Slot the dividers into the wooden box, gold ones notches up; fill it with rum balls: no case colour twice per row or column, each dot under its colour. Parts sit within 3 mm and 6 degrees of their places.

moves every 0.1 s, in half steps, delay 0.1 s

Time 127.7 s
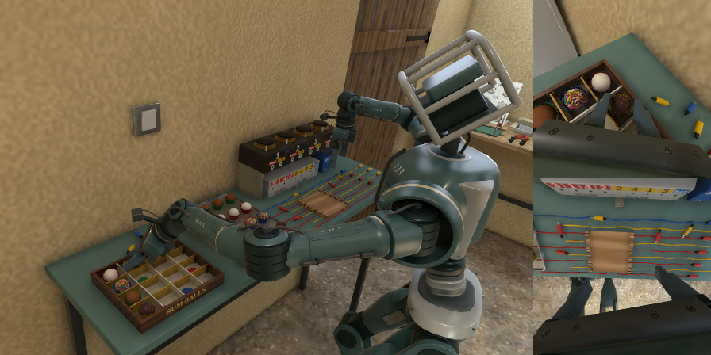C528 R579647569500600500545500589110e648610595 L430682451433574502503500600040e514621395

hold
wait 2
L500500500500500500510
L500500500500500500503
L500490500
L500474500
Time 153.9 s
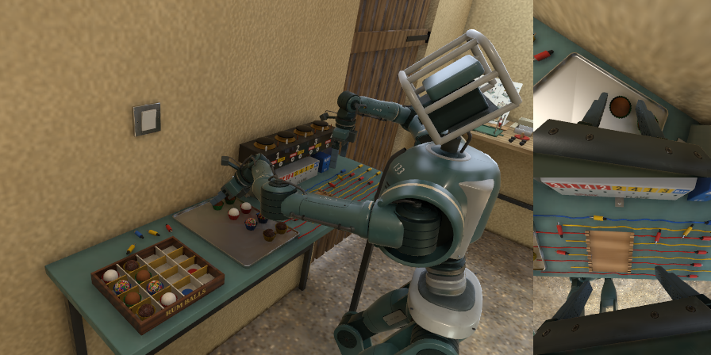C528 R579647569500600500545500589110e648610595 L476681539438574524536500593050e522626453

hold
hold
hold
L500500500500502500497
L500500500500502500496
L500500498500500500500
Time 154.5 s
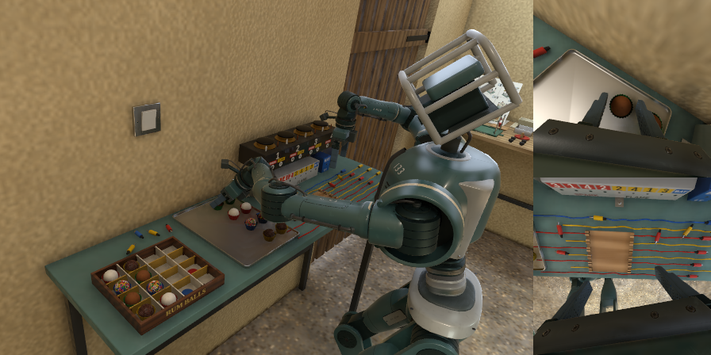C528 R579647569500600500545500589110e648610595 L476683539438574525537500593046e522627453

L500500500500500500497
hold
L500500500500500500497
hold
L500500500500500500497
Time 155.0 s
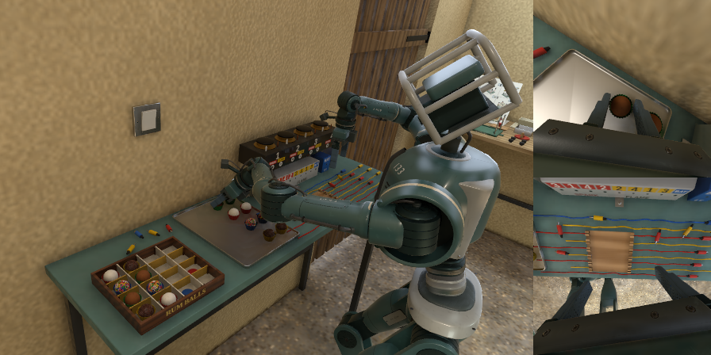C528 R579647569500600500545500589110e648610595 L476683539438574525537500593041e522627453

L500492500
L500476500
L496456491500498500496
L488440474500496500509
L474444444500492500500
L459462413500488500500e467470430
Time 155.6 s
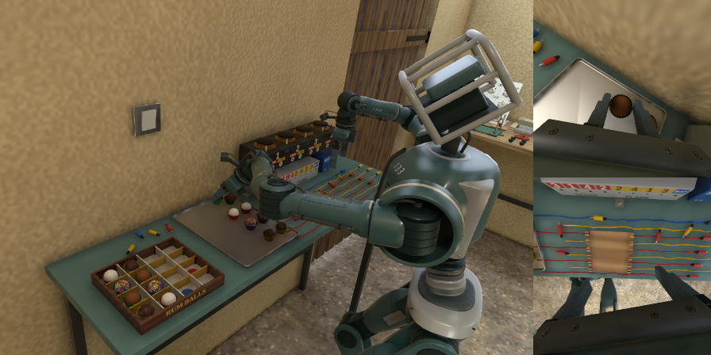C528 R579647569500600500545500589110e648610595 L475675537437574524535500594040e519623450

L448484393500486500500
L446496385500486500500
L445500384498486500500
L445500384498486500500
L446500385500484500500
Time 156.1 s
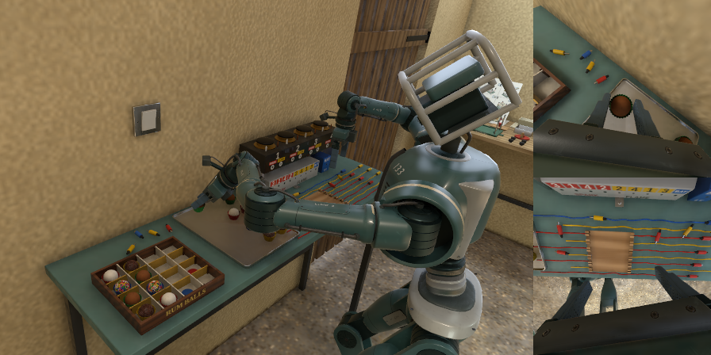C528 R579647569500600500545500589110e648610595 L462670509435574516524500597040e512619427

L446500385500484500500
L446500385500484500500e502490423
L446500385500486500500
L450502395500486500500
L457512407500488498500
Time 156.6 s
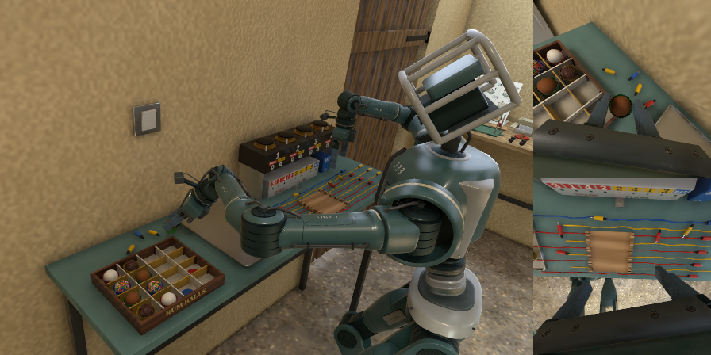C528 R579647569500600500545500589110e648610595 L448670478433574507510500599040e512617405

L467520432498490500500
L481526461
L492524485500498500500
hold
hold
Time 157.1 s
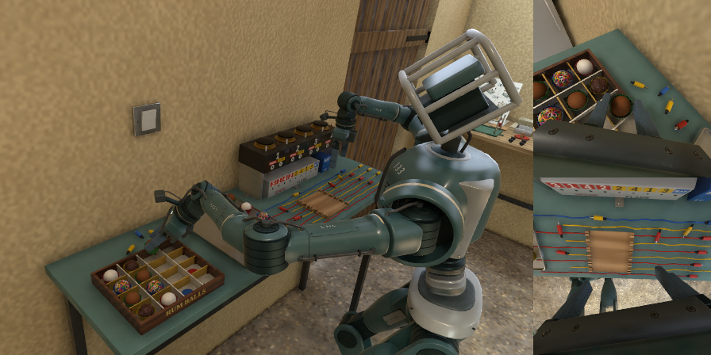C528 R579647569500600500545500589110e648610595 L440675463433574502503500600040e514620397

hold
L500500500
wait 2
L497506495
L495512489
L496520491
L499524496
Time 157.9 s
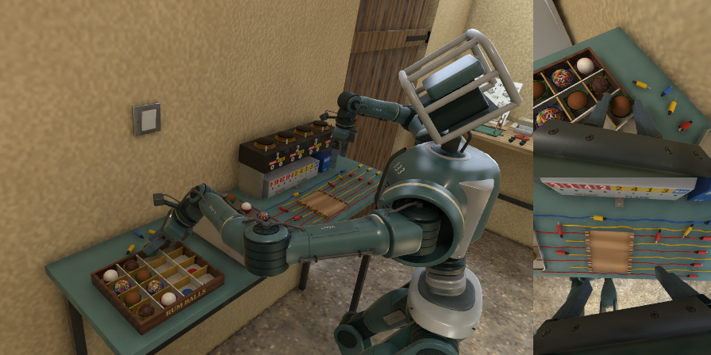C528 R579647569500600500545500589110e648610595 L440676462433575502503500600040e514620397

L500526500
L500524500
L500514500
hold
L500504500500502500500
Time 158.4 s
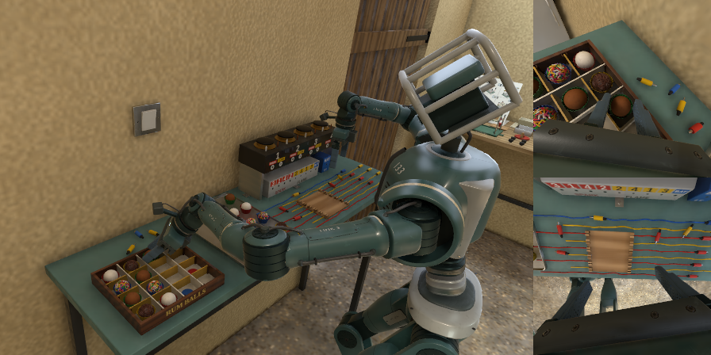C528 R579647569500600500545500589110e648610595 L440682461433574502503500600040e514623397

hold
L500502500
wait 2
L500502500500500500510
L500502500500500500503
L500498500
L500482500
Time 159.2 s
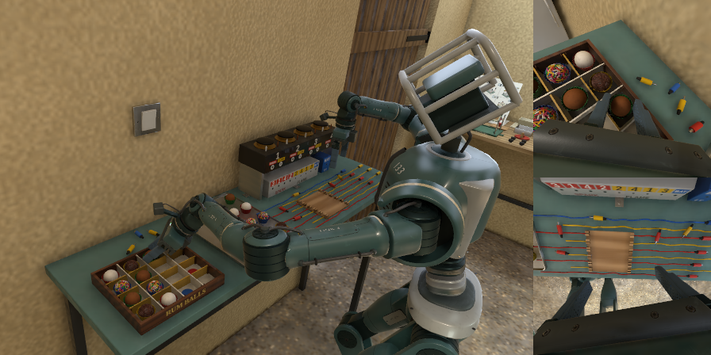C528 R579647569500600500545500589110e648610595 L440682461433574502504500600040e514623397

L503464505
L524458531
L547466561500502500500
L568480587500504500500e490486544
L580492600500506500500
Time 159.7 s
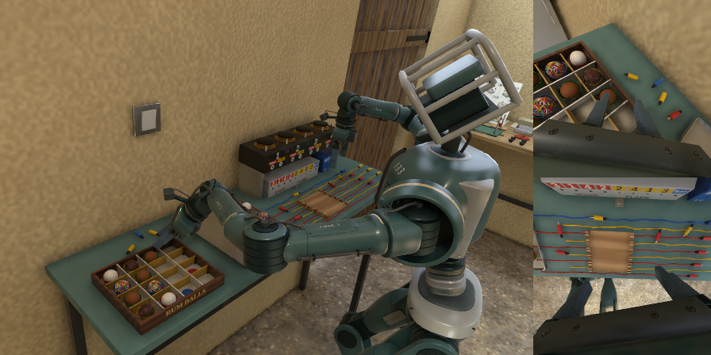C528 R579647569500600500545500589110e648610595 L447674470433574503505500600043e513620399

L585500605500506500500
L585502607500506500500
L585500607500506500500
L585500605500506498500
L583502606500506498500
